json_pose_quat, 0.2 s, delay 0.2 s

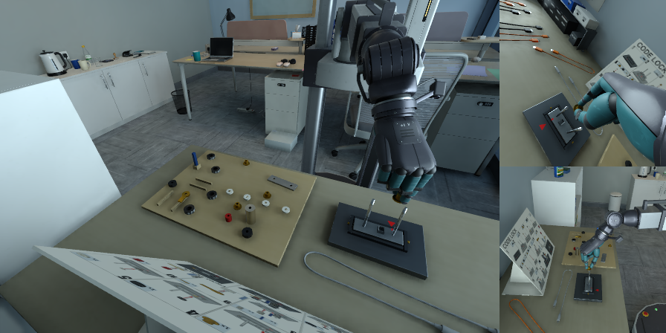R 674 176 145, -4 7 -100, 90 43 -1, 0, tips 15 39 122, 16 62 122, 7 32 72, -8 29 65, -17 31 58. Base. Camera 1068 87 443, -70 -40 -59, -46 89 -6
{"arm": {"position": [0.674, 0.176, 0.145], "rotation": [0.037, -0.533, -0.845, -0.018], "gripper": 0.000, "thumb": [0.015, 0.039, 0.122], "index": [0.016, 0.062, 0.122], "middle": [0.007, 0.032, 0.072], "ring": [-0.008, 0.029, 0.065], "little": [-0.017, 0.031, 0.058]}, "base": [0.000, 0.000, 0.000]}

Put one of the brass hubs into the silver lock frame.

{"arm": {"position": [0.668, 0.195, 0.129], "rotation": [0.040, -0.540, -0.840, -0.021], "thumb": [0.017, 0.048, 0.119], "index": [0.017, 0.056, 0.120], "middle": [0.007, 0.032, 0.071], "ring": [-0.009, 0.029, 0.064], "little": [-0.016, 0.031, 0.058]}}
